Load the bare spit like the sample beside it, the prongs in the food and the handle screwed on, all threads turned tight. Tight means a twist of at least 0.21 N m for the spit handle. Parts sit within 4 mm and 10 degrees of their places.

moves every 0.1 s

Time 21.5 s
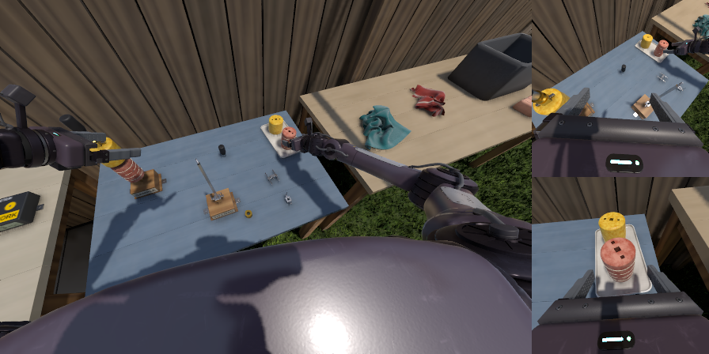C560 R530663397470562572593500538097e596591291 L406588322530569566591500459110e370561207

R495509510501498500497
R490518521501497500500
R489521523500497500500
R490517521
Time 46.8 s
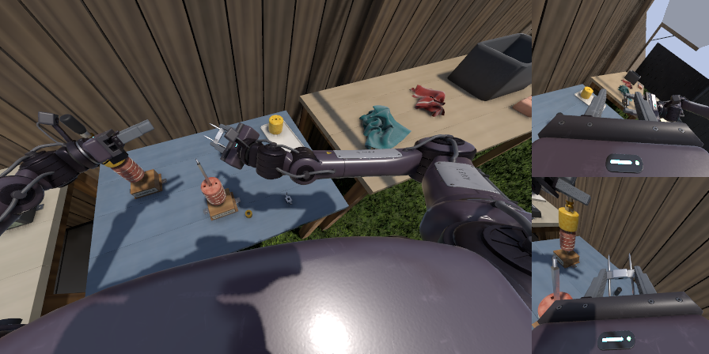C560 R459598342426525562545450574049e590579304 L424582334577497564554449433051e373575209

R463458499516486500500 L512497499505503486500
R464460498515486500500 L512497499505503487497
R472467498512489500500 L510497499503503490500
R482478498509493500500 L507497499502502493500
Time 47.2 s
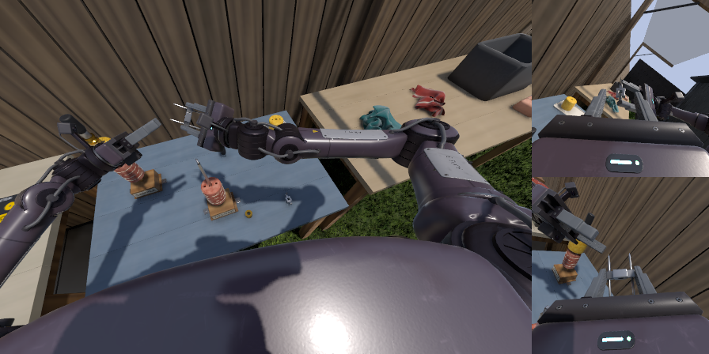C560 R443582342415513550531434569049e581574311 L429581335577479560541445427051e378586212

R491487498505496501500 L505498498502501496500
R497494499502498501500
hold
hold
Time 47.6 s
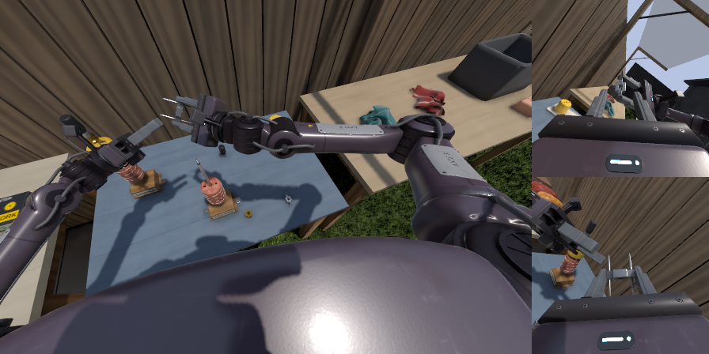C560 R440579342412510547529431567049e579573312 L430581334577475559538445426048e379588212

hold
L512496506
L522493513
L524491514500499500500
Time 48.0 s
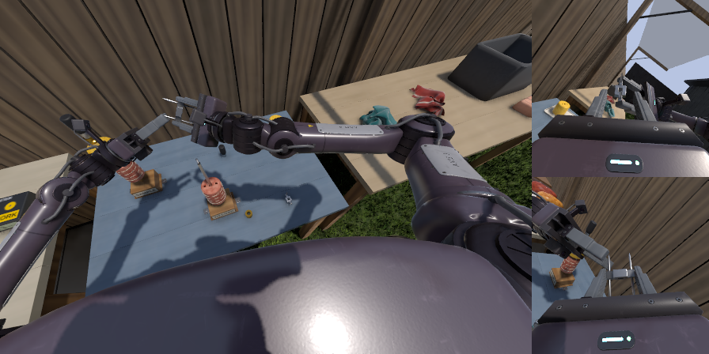C560 R440579342412510547529431567049e579573312 L435579339577475559538445426048e380590216

L521493512500499500495
L516494509
L511495506
L506498502
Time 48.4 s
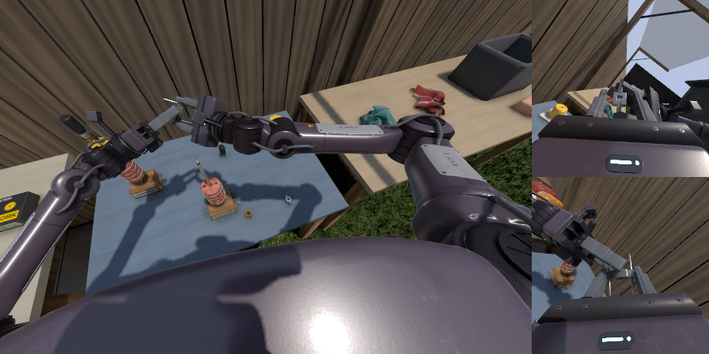C560 R440579342412510547529431567049e579573312 L441577343576474559539445426043e381593221

L503499500
hold
L501499499500500500460
L501499498500500500460
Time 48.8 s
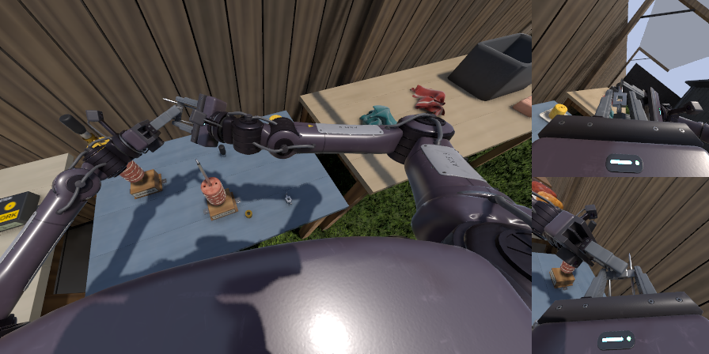C560 R440579342412510547529431567049e579573312 L441577343576474559539444426024e381593222

L501499498500500500472
hold
hold
hold
R502499500500500500519
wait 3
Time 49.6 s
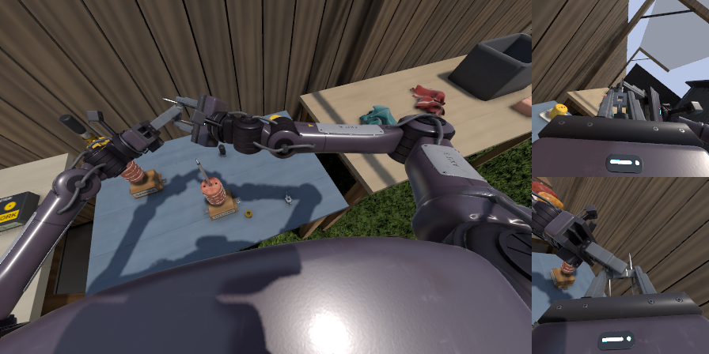C560 R440579342412510547528431567049e579573312 L441577343576474560539444427023e381593222

hold
hold
R510498494
R527497485
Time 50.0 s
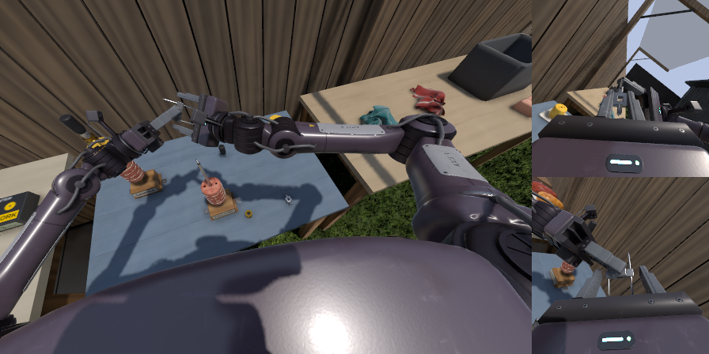C560 R442578341412510547528431567068e581573311 L441577343576474559538444426023e381593221

R538498483498501500500e534491486 L502501498501502505500
R539502490494503499500 L502504496502505514500
R533509503489504498500 L499506496502507520500
R527518516485506498500 L497508496502508521500
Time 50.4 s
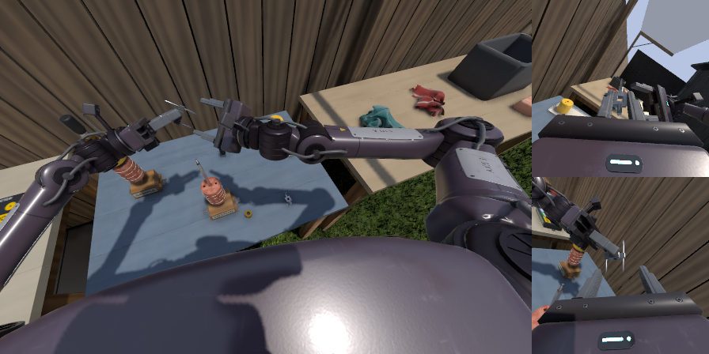C560 R457580338415516549530437572068e594569305 L441579342583488554543453423023e376586225

R524521523482508498500 L496508496502508521500
R524523525480508497500 L496508496502508522500
R524520522479508497500 L497508494503508522500
R523518516479509497500 L497508493503508522500
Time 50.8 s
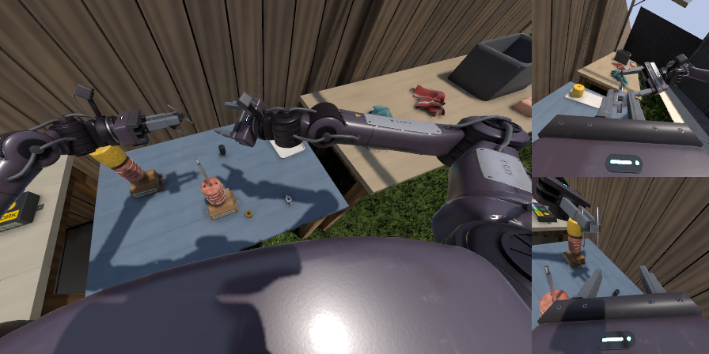C560 R467590349422534552537459583068e599566302 L439583340589515543545471416023e372574230

R522515509479509496500 L496508490502508522500
R521513503479508496500 L493510485502508522500
R520511499479508497500 L491512479502507522500
R520509496479509497500 L490514472502508522500
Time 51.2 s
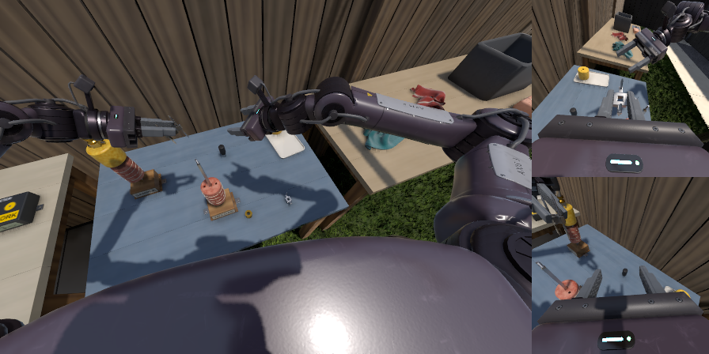C560 R476596351430554547547485587068e599562303 L436588334584543534542489410023e370566234

R517507495482508497500 L491513470502507519500
R511505496488505498500 L493510475502505514500
R506502498494502499500 L495507483501503509500
R502500499 L498503491500502504500
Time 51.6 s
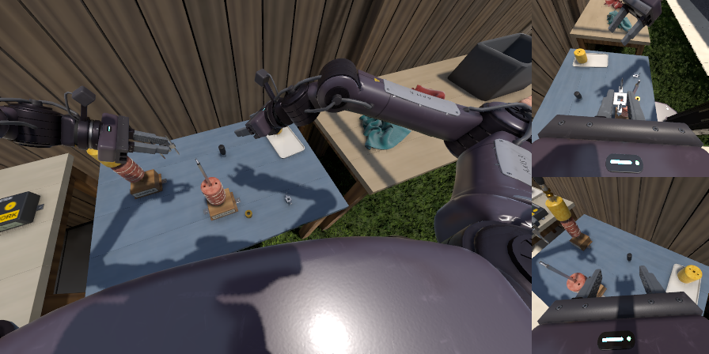C560 R481598350436565541554500584068e599560304 L432593324574560529536500407023e368561229

L500501496
hold
hold
R501499498500500500500
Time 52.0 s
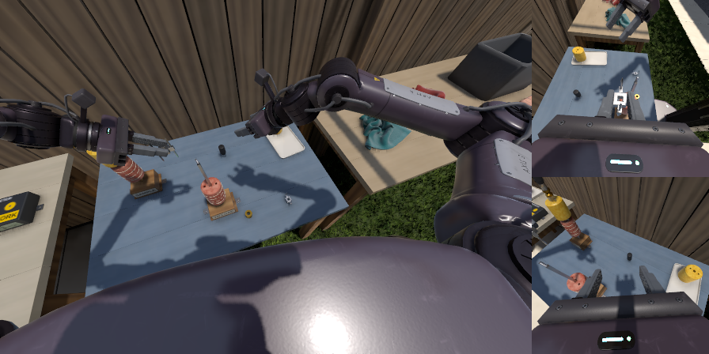C560 R481599350436565541554500584068e598560304 L432594323574561528535500406023e368560229

hold
R501499499
hold
L507493498500502501500
L517483496500504501500
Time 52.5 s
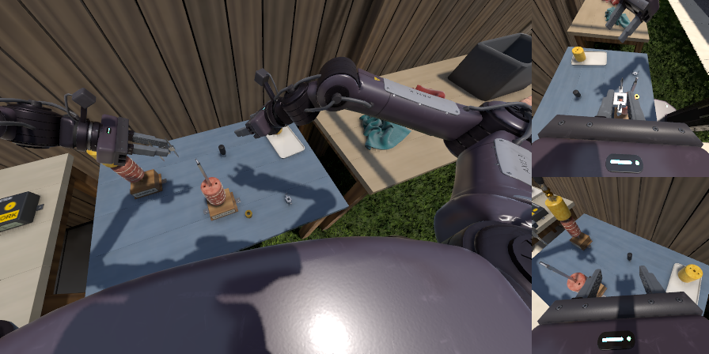C560 R481599350436565541554500584068e598560304 L433593323574561527534500406023e369560230

L525478494500504501500
L529481493500504500500
L531487493
L532493494
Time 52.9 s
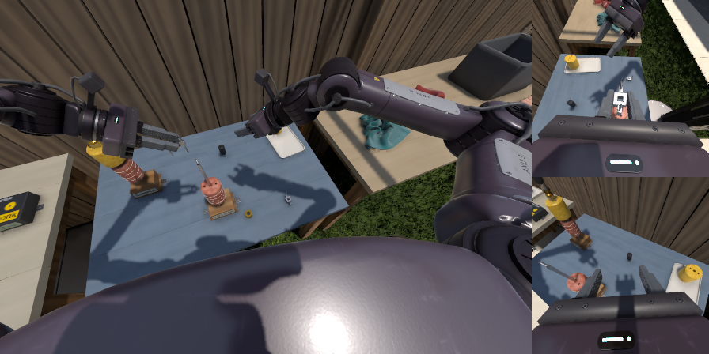C560 R481599350436565541554500584068e598560304 L444585321575562523529500404023e369562235

L526503495
L516517496
L507525497
L502525498
